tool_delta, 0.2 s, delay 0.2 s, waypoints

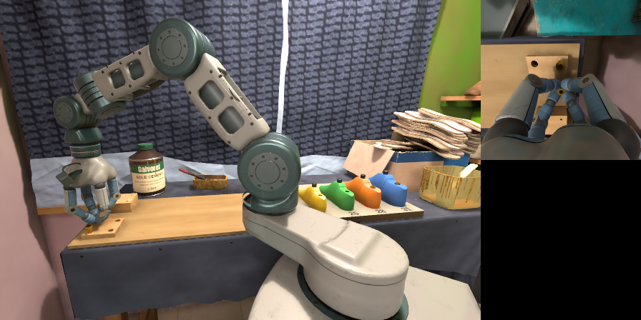R -365 285 510, 0 100 0, -80 0 59, 6, tips 0 -12 156, 13 0 156, 0 13 156, -12 0 156. Base. Camera 324, 0 25 97, 100 -1 0

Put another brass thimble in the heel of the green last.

R480490460500499499494t500509496i484500491m500485491r516500491 B501500500
